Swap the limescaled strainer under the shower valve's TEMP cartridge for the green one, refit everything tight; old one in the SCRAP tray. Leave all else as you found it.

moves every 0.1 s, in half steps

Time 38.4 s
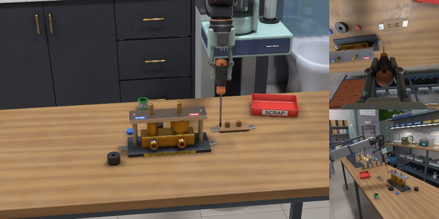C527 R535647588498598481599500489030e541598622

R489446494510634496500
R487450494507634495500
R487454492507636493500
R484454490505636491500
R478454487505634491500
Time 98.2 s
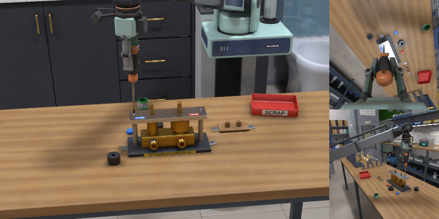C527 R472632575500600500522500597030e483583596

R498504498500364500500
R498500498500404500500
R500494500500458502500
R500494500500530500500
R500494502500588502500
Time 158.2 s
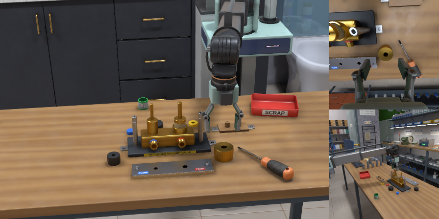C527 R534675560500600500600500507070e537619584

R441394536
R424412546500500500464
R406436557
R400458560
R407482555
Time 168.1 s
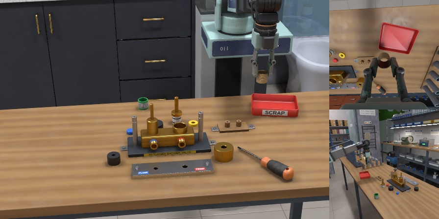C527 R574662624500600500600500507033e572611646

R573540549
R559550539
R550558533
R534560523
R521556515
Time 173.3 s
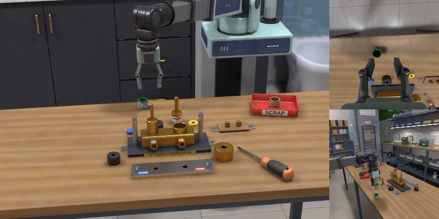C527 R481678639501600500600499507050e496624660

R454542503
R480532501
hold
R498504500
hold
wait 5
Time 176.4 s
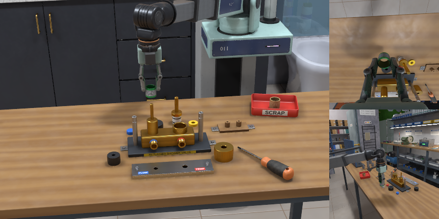C527 R485671621500600500600500507033e497618642

R556476380
R556484378
R557490376
R556496378
R554502382
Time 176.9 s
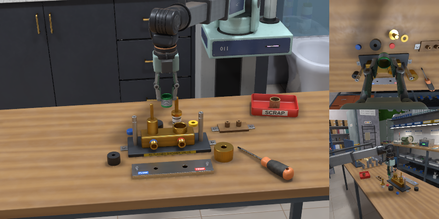C527 R496667597500600501600500507033e507615617

R552510391
R540522417
R526530445
R512526474
hold
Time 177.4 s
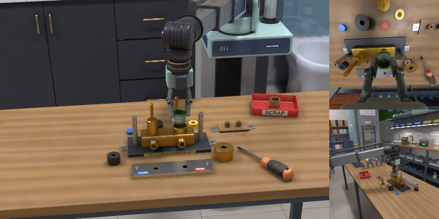C527 R505672577500600500600500507033e513618600

hold
hold
hold
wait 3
R500504500
R498508500
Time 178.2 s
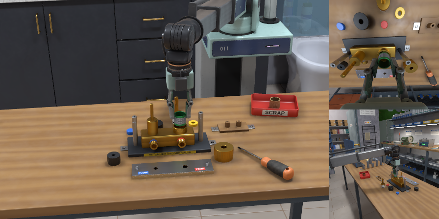C527 R505672577500600500600500507033e513619600

R498512500
R500512500
R500512500
R500512500
R500512500
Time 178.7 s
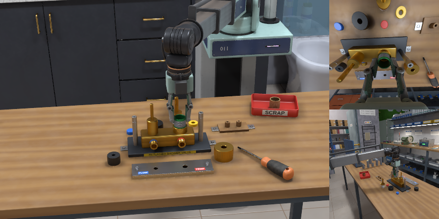C527 R505675577500600500600500507033e513621600

R500512500
R500512498
R500514498
R500514500
R500510500
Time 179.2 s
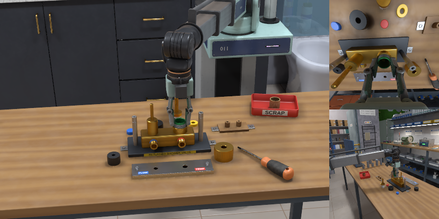C527 R505678577500600500600500507033e513624600

R500506500
R500502500
hold
hold
R500500500500500500517
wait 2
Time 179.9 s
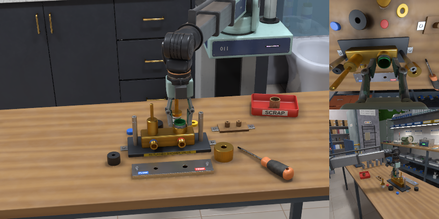C527 R505678577500600500600500507042e513624600

hold
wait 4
R500476502
R500452510
R499436535
R498438565500500500484
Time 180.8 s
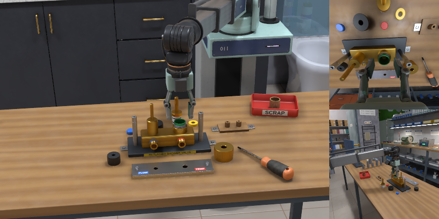C527 R505672579500600500600500507050e513619602

R497452598
R496468618
R496484628
R495496624
R497510598
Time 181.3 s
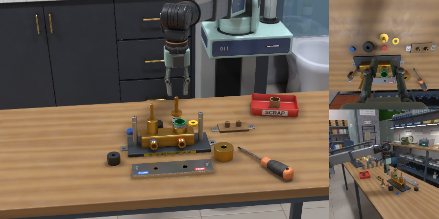C527 R504665600500600500600500507034e513613626

R498518565
R499516533
hold
hold
hold
hold
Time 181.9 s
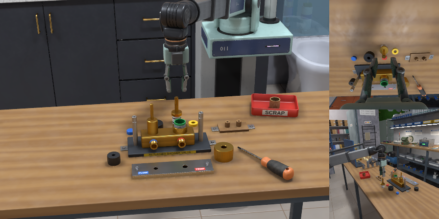C527 R504667612500600500600500507034e513615634

hold
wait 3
R500520500
R500542500
R500558500
R500560502
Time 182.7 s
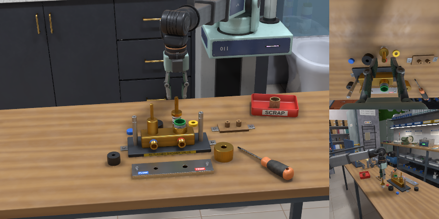C527 R504673612500600500600500507034e513620634

R500556502
R500550500
R500534500
hold
hold
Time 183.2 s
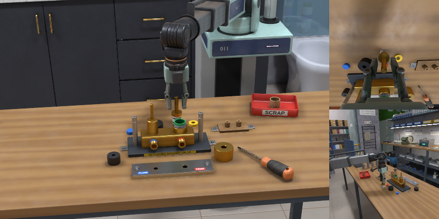C527 R504683612500600500600500507034e513629635

hold
R500500500500500500473
hold
hold
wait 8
R500498500500500500495
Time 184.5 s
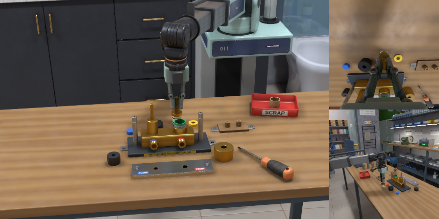C527 R504683612500600500600500507011e513629635

hold
hold
hold
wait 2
R500476498
R499448494
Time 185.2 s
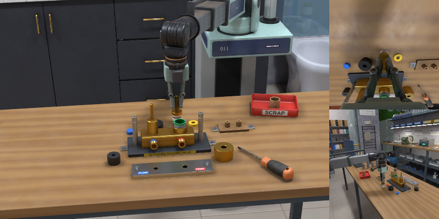C527 R504682612500600500600500507011e513628635

R501418480
R502402463
R502406437
R503418415
R504442394
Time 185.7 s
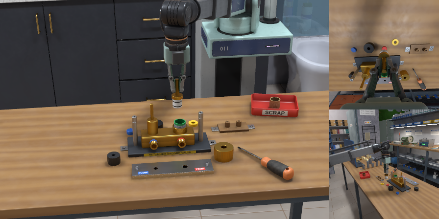C527 R504662600500600500600500507011e513611625

R506460386
R505478388
R503492400
R503506429
R503518455
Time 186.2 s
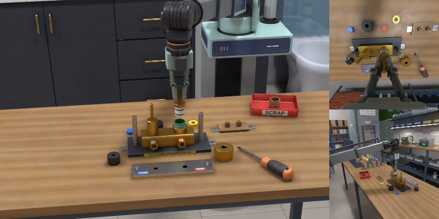C527 R505659579500600500600500507011e513606602

R501516480
hold
hold
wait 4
R500500500
R500504498
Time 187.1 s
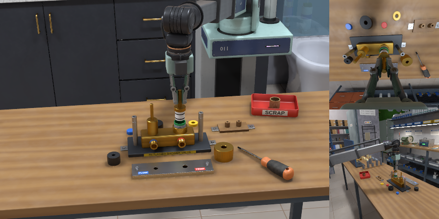C527 R505660577500600500600500507011e513608600

R500508498
R500510498
R500510500
R500512500
R500512500
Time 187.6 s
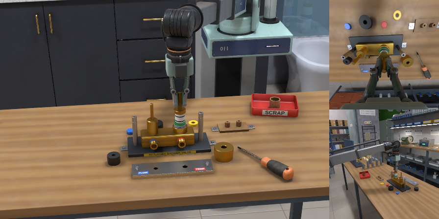C527 R505662577500600500600500507011e513610600

R500512500
R500512500
R500512500
R500512500
R500512500
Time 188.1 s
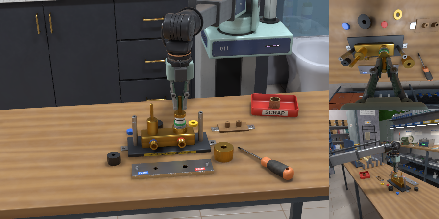C527 R505665577500600500600500507011e513613600

R500512500
R500512500
R500512500
R500512500
R500512500
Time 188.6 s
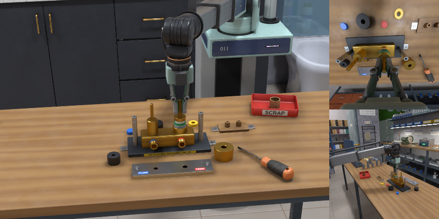C527 R505668577500600500600500507011e513615600

R500512500
R500510500
hold
hold
R500502500500500500523
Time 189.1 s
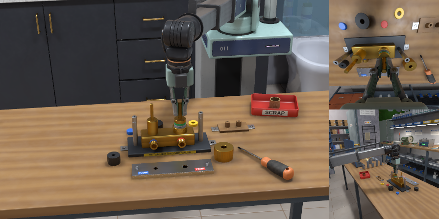C527 R505670577500600500600500507011e513617600

hold
hold
hold
hold
hold
R500474500
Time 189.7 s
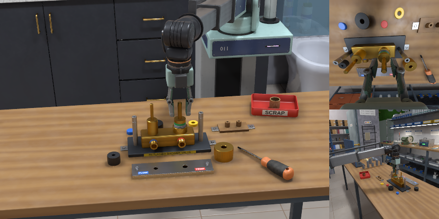C527 R505670577500600500600500507034e513617600

R500446500
R506422497
R513420492500500500536
R537440478
R561466464
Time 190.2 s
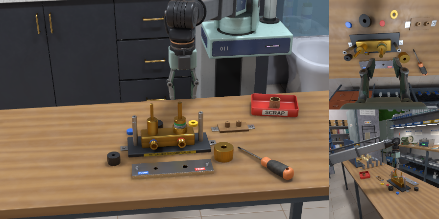C527 R509655575500600500600500507059e515605599

R587496448
R600520440
R598542442
R585558450
R567568461
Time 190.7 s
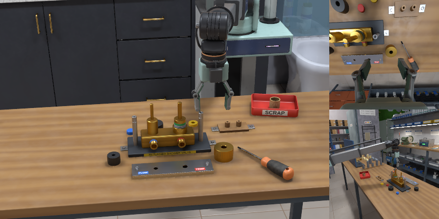C527 R529662563500600500600500507070e532609588

R550574470
R533580481
R522582486
R513576492
R507564495
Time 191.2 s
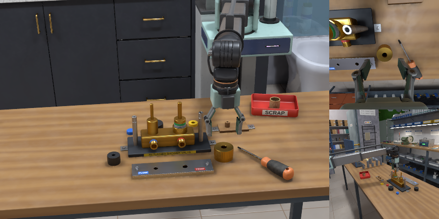C527 R535679559500600500600500507070e539624583

R502542500
hold
hold
hold
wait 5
R500518500
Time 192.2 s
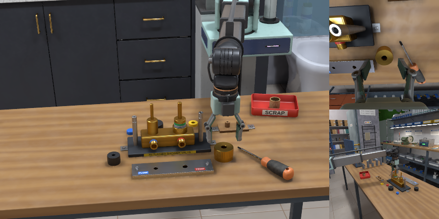C527 R535683559500600500600500507070e539628583

R500536500
R500548500
R500544500
R500530500
hold
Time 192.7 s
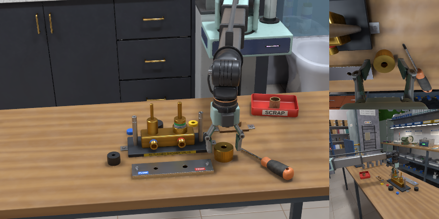C527 R535692559500600500600500507070e539636584

hold
hold
R500500500500502500475
hold
hold
hold
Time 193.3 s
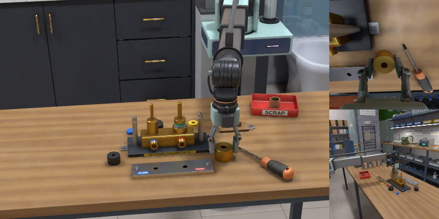C527 R535692559500600500600500506053e539636584

hold
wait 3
R500470500500480500500
R498438500500458500500
R493402505500426500500
R485384508500400500500
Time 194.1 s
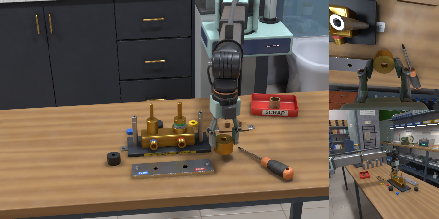C527 R535683559500600500596500528053e539629584

R474380516500384500500
R465386522500376500500
R452400530500376500500
R439412538500374500500
R420428547500374500500
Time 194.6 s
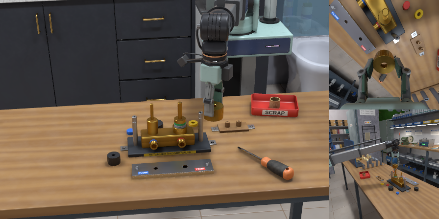C527 R526659564500600500537500593053e531607588

R409444555500376500500
R406462557500388500500
R411480554500402500500
R435502539500424502500
R461516524500446502500
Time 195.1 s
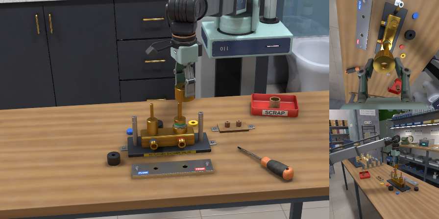C527 R507652576500600500459500591053e515601599

R483518511500468502500
hold
hold
hold
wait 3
R500502500
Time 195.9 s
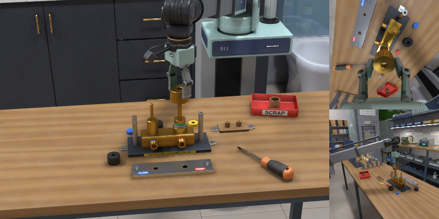C527 R505654577500600500446500584053e513603600

R500506500
R500514500
R500522500
R500536500
R500548500
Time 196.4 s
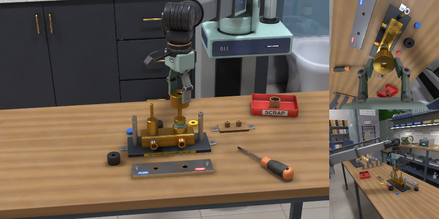C527 R505659577500600500446500584053e513606600

R500558500
R500560500
R500562500
R500560500
R500548500
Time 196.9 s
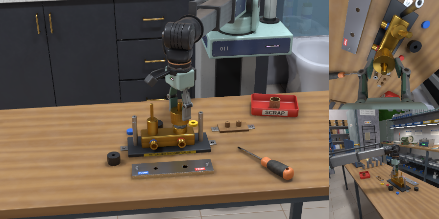C527 R505672577500600500446500584053e513618600

R500534500
R500516500
hold
hold
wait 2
R500500498498550498500
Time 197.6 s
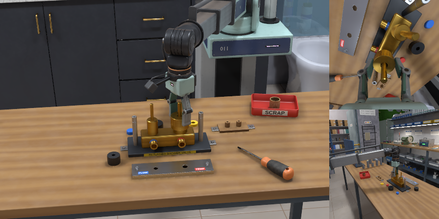C527 R505676577500600500446499584053e513622600

R500500498498600500500
R500500498498636500500
R500500498498644500500
R500500498498648500500
R500500498498648500500
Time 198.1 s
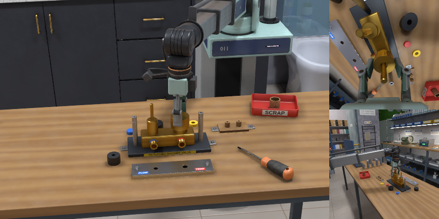C527 R505676577500600501533499594053e513622600

R500500498498648500500
R500500498498648500500
R500500498498648500500
R500500498498648500500
R500500498498648502500
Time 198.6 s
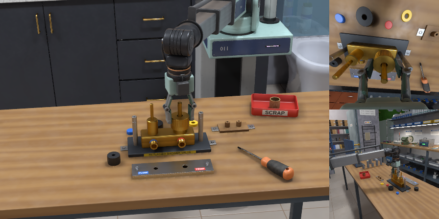C527 R505676577501600500599499511053e513622600

R500500498500648502500
R500500498500650502500
R500500498500650502500
R500500498500648502500
R500500498500648502500
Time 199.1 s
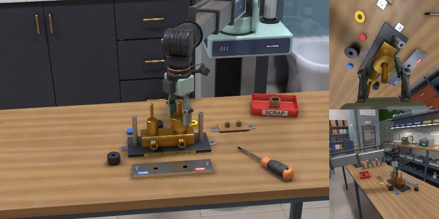C527 R505676577501600500562500422053e513622601

R500500498500648502500
R500500498500648500500
R500500498500648500500
R500500498500648500500
R500500498500648500500
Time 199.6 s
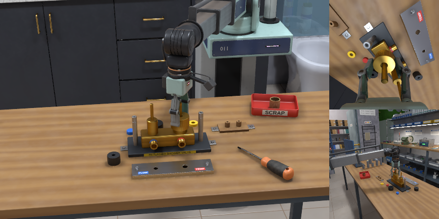C527 R505676577500600500447500415053e513622601

R500500498500640500500
R500500498500600500500
hold
hold
hold
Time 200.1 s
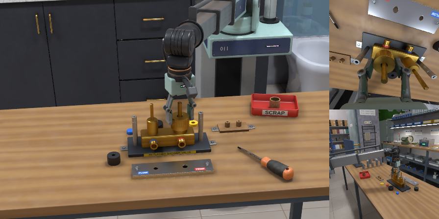C527 R505676577500600500406500465053e513622600

hold
R500502498500500500510
hold
hold
hold
R500500502500492500500
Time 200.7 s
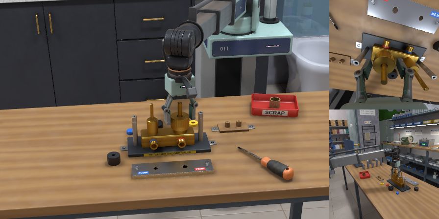C527 R505676577500600500406500466063e513622600

R500500502500450500500
R500500502500402500500
R500500500500368500500
R500500500500356500500
R500500500500354500500
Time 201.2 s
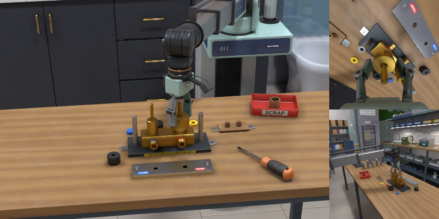C527 R505676577500600500449499414063e513622601

R500500500502352500500
R500500500502352500500
R500500500500352500500
R500500500500352500500
R500500500500352500500
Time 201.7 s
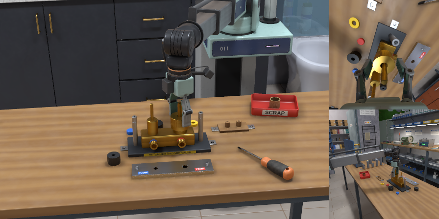C527 R505676577500600500555500417063e513622601

R500500500500352500500
R500500500500352500500
R500500500500352500500
R500500500500352500500
R500500500500352500500
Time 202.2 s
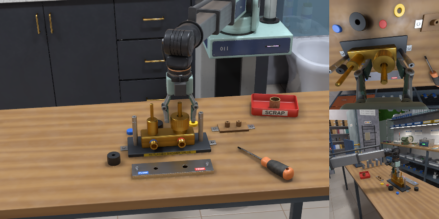C527 R505676577500600500599500513063e513622600

R500500500500352500500
R500500500500352500500
R500500500500352500500
R500500500500352500500
R500500500500352500500
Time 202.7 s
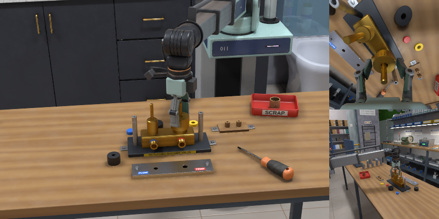C527 R505676577500600500531500595063e513622600

R500500500500352500500
R500500500500360500500
R500500500498402500500
hold
R500500500500484500500
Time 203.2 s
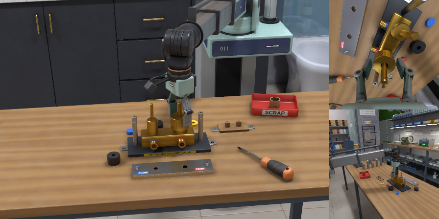C527 R505676577500600500448500585063e513622601

hold
R500500500
R500500500500500500482
hold
hold
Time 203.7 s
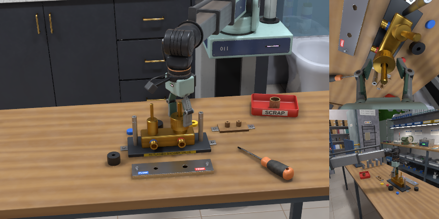C527 R505676577500600500446500584059e513622600

hold
hold
hold
R500500500500510500500
R500500500500550500490
R500500500500598500500
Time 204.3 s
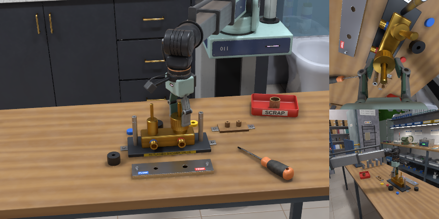C527 R505676577500600500454500589053e513622600

R500500500500632500500
R500500500500644500500
R500500500500646500500
R500500500500648500500
R500500500500648500500
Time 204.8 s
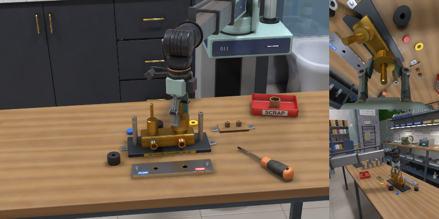C527 R505676577500600500554500584053e513622600

R500500500500648500500
R500500500500648500500
R500500500500648500500
R500500500500648500500
R500500500500648500500
